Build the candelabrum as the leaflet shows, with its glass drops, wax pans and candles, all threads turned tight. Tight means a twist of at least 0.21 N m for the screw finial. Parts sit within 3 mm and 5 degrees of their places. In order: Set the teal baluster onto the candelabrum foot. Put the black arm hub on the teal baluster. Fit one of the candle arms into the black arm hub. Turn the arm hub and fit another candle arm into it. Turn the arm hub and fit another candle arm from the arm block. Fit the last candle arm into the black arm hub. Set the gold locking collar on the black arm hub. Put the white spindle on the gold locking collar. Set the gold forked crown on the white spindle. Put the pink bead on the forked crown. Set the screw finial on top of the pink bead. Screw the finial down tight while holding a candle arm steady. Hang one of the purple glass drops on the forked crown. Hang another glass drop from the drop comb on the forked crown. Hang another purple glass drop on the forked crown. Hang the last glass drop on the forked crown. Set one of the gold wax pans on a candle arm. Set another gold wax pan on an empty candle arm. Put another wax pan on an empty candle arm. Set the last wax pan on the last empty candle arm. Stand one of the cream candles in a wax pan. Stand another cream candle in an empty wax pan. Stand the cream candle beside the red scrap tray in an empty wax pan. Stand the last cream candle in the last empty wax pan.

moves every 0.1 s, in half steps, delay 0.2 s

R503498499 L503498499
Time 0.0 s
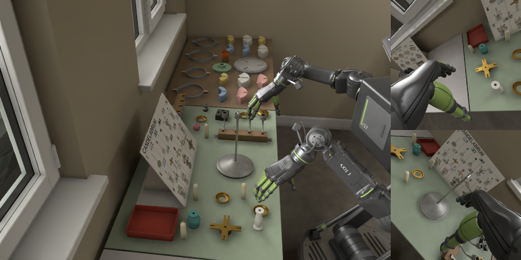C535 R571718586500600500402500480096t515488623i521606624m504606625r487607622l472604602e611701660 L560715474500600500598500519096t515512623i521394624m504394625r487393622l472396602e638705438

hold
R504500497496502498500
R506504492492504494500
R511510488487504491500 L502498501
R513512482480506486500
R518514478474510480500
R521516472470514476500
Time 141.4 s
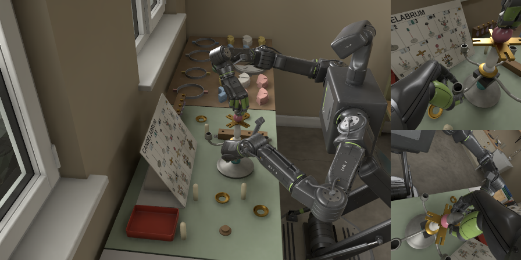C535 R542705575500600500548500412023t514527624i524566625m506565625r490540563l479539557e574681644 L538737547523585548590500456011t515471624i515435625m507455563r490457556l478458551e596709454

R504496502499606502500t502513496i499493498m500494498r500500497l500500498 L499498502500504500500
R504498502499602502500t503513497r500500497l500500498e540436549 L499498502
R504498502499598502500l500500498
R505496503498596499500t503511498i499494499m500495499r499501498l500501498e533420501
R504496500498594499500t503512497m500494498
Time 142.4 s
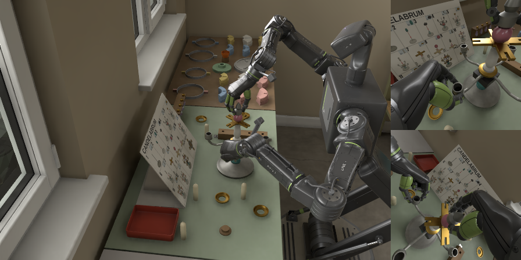C535 R542705575501600500404501471023t514528624i524566626m506566625r490541557l479541552e590652657 L537737547524585547589500455011t515471624i515435625m507455563r490457556l478458551e596709454

R504496500501536498500
R504496500503512499500 Lt500487497
hold
hold
R504498500500502500500t502508498i499495499m500496499r500501500
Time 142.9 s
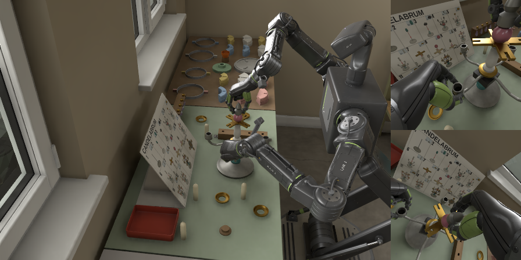C535 R542706575500600500403500522023t514528624i524566626m506566625r490542556l478542551e591645643 L537737547524585547589500455012t515471624i515435625m507455563r490457556l478458551e595709454

R504498502500500500500t500501500i500499500m500499500r500501500 Lt500488497i502512497
R504498502501470498500t500498500i500502500m500502500r500499500 Lt500489497i502511497
R502498501501434498500t500496500i500504500m500504500r500499500 Lt500490497
R502498501498408499500t500495500i500504500m500504500e493544580 Li502510497
R503498504498398499500 Lt500491498
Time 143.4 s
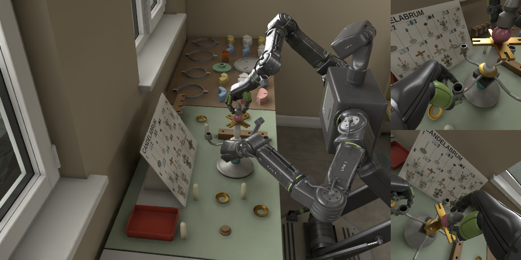C535 R542705575501600501401501514025t514527624i524568626m506567626r490542556l478542551e591646645 L538737547524585547589500455012t514471624i515434625m507455563r490457556l478458551e595709454

R501498503500398500500r500499502l500499502 Lt501489497i502511497
R499498502499402502500r500499506l500499503 Lt501486496i501513496
R499498502497404501500t501500500l501498506
R501498503500404500500l500499503 Lt501488497i501511497
R501498503500404500500r500500502
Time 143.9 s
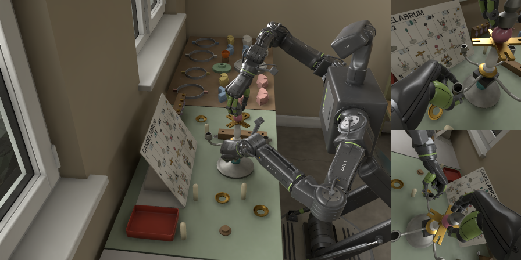C535 R542705575501600500434501425034t514522624i524572626m506571626r490540560l478541553e587662663 L537737547524585547589500455012t514472624i515435625m507455563r490457556l478458551e596709454

R502498501500400500500r500500502l500500502
R502500501499394502500 Li502512497
R502500501499392502500r500500502
R502498501499396502500r500500502l500500502e471508402
R503498499500408500500 Lt501487496i502513496
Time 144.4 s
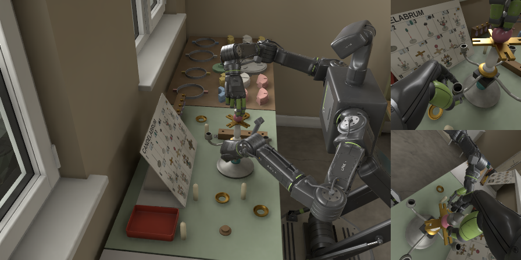C535 R542705575501600500521500402034t515522624i524572626m506571626r490540564l478540557e578679656 L537737547524585547589500455012t514471624i515435625m507455563r490457556l478458551e596709454

R504498500502430501500
R504498502502464501500r500500501l501499501
hold
hold
hold
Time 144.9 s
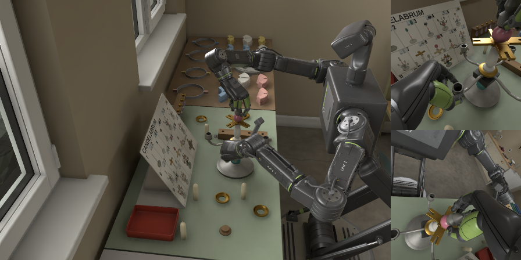C535 R542705574501600500574499432034t515522624i524572626m506571626r490540566l479539559e573680636 L537737547524585547589500455011t515471624i515435625m507455563r490457556l478458551e596709454

R502498501499504502500t500505500i499493499m500494499
R502500501499506502500
R501500503502506501500t500505500i500494500m500494500
R503498504502510501500t500499500i500501500m500495500
R503498504500530500500t500503499i500498499m500499499
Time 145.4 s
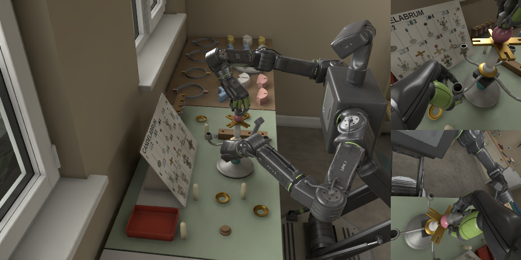C535 R542705574500600499572499431026t515525624i524567625m506566625r490540566l479539560e574680636 L537737547524585547589500455011t515471624i515435625m507455563r490457556l478458551e596709454

R503500504500554500500t501509498i499496499m500497498r500500498l500500498e510500561
R502498505499580502500t502515496i499494498m500496497r500500497
R503496504499600502500i499494499m500494498l501500497
R503498504499608502500t503513497i499493498r500500497e533476586
R504498502497606501500m499493498r500500497l501501497
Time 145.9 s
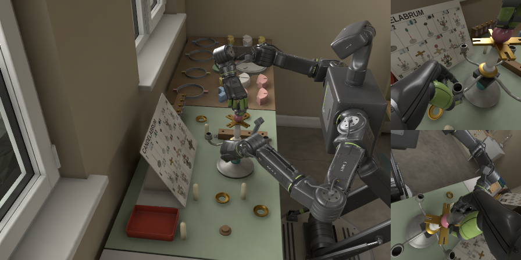C535 R542705575500600501531501405023t514528624i524566625m506565625r490540564l479539558e576680649 L537737547524585547589500455011t515471624i515435625m507455563r490457556l478458551e595709454

R505496503497602501500i499492498e541434548
R505496503498598499500r500500497l500500498
R504496500500596500500l500500498e536418500
R504496500499596502500r499500497l500500498
R504498500499598502500
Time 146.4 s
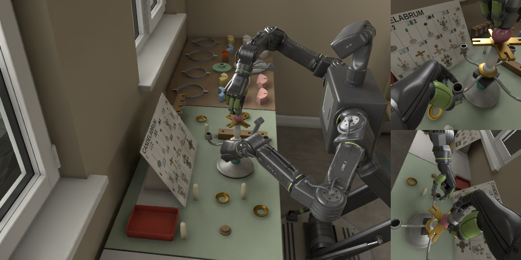C535 R542705575501600501448501414023t514528624i524566625m506565625r491540560l479540555e585667664 L537737547524585547589500455011t515471624i515435625m507455563r490457556l478458551e596709454

R504498500500604500500r500501498l500501498e517424430
R504496500500604500500
R504496500502592501500
R504496500502570501500r499501499l500501499 L502498501
R504496500502538501500
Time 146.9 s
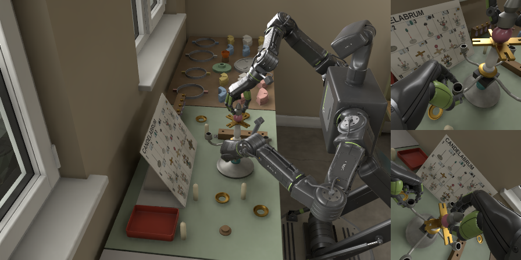C535 R542706575502600500401502490023t514528624i524566625m506565625r490541557l479541552e591648651 L537737547524585547589500455011t515471624i515435625m507455563r490457556l478458551e596709454

hold
Rt504513497r500502499
Lt502486497
Rt502508498i499495499m500496498r500501500
R503498499500504500500t500501500i500499500m500499500r500499500
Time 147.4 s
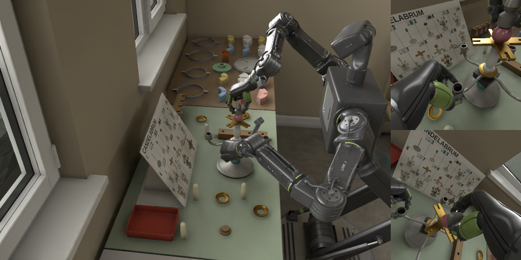C535 R542706575501600501403501522023t515528624i524566625m506565625r490543556l478542551e591644642 L537737547524585547589500455011t515471624i515435625m507455563r490457556l478458551e595709454

R502498501500492500500t499498500i500502500m500502500e503498504
R504498502500458500500t500496500i500504500m500504500r500499500e503510539
R504498502498426499500t500496500 Lt501488497
R503498504498406499500
R500498504500398500500t500499500m500501500e489560580 Li502512497
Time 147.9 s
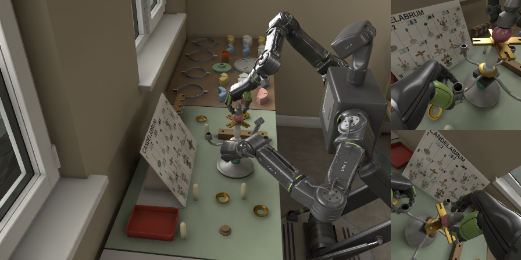C535 R543706575501600501400501502029t514525624i524569625m506569625r490542556l478542551e592645645 L538737547524585547589500455011t515471624i515435625m507455563r490457556l478458551e595709454

R500498504499398502500m500501500r500500501l500500501
R499498502499402502500t501500500r500499502l501498503
R499500502500404500500m500501500r500499506l500499504 Lt501489497i501511497
R502500501500404500500t501499500r500499505l501497504 Lt501490497i501510497
R502498501500402500500i500501500m501501500l500499505
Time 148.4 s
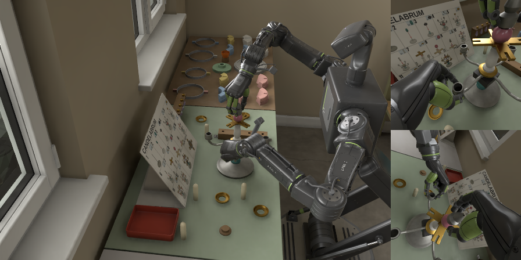C535 R542705575501600501438501422033t514523624i524571625m506570625r490541558l479540552e588662664 L537737547524585547589500455012t515471624i516434625m507455563r490457556l478458551e596709454

R502498501499398502500r500500502
R502498501499394502500r500500502l500501503 Lt501488497i502512497
R502500501500392500500r500500502l501500502 Lt501487496i502513496
R503498499500398500500r500500502e474506400 Lt501486496
R504498500499412502500r500500502 Li502514496
